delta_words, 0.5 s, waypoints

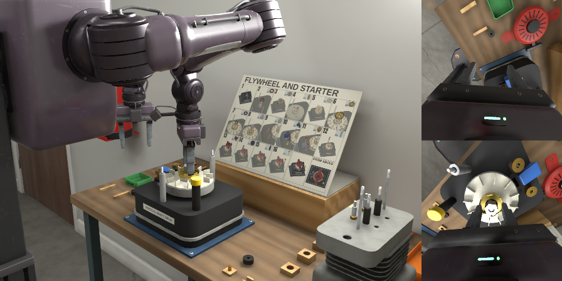R -60 420 1106, 0 100 0, -22 0 98, 42. L -227 401 1240, 0 100 0, 97 0 26, 68. Base. Camera 598, 0 30 95, 100 0 0

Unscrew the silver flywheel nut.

R left 1 cw 66 L up 1 B500500500
